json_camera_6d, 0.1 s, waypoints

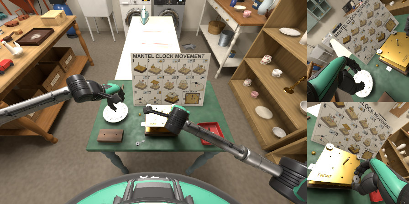R 91 93 590, 0 62 79, 36 -73 58, 23, tips 17 27 125, 24 65 125, 6 64 125, -10 43 56, -22 42 51. L -162 8 576, 0 61 79, -34 74 -58, 34, tips 15 -22 125, 23 -71 126, 6 -71 125, -10 -40 66, -22 -39 59. Base. Head 0 52. Camera 1489, 0 -62 -78
{"right": {"position": [0.091, 0.093, 0.590], "rotation": [-0.932, -0.289, 0.221, 0.364, -0.733, 0.575], "gripper": 0.023, "thumb": [0.017, 0.027, 0.125], "index": [0.024, 0.065, 0.125], "middle": [0.006, 0.064, 0.125], "ring": [-0.010, 0.043, 0.056], "little": [-0.022, 0.042, 0.051]}, "left": {"position": [-0.162, 0.008, 0.576], "rotation": [0.942, 0.268, -0.204, -0.337, 0.742, -0.579], "gripper": 0.034, "thumb": [0.015, -0.022, 0.125], "index": [0.023, -0.071, 0.126], "middle": [0.006, -0.071, 0.125], "ring": [-0.010, -0.040, 0.066], "little": [-0.022, -0.039, 0.059]}, "base": [0.000, 0.000, 0.000], "head": [0.002, 0.899]}

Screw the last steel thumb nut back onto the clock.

{"right": {"position": [0.090, 0.093, 0.590], "rotation": [-0.984, 0.135, -0.114, -0.177, -0.774, 0.608], "gripper": 0.029, "thumb": [0.016, 0.024, 0.125], "index": [0.024, 0.068, 0.125], "middle": [0.006, 0.069, 0.125], "ring": [-0.010, 0.042, 0.058], "little": [-0.022, 0.041, 0.052]}, "left": {"position": [-0.162, 0.008, 0.577], "rotation": [0.941, 0.271, -0.203, -0.339, 0.738, -0.584], "gripper": 0.034, "thumb": [0.015, -0.022, 0.125], "index": [0.023, -0.071, 0.126], "middle": [0.006, -0.071, 0.125], "ring": [-0.010, -0.040, 0.066], "little": [-0.021, -0.039, 0.059]}, "base": [0.000, 0.000, 0.000], "head": [-0.011, 0.887]}
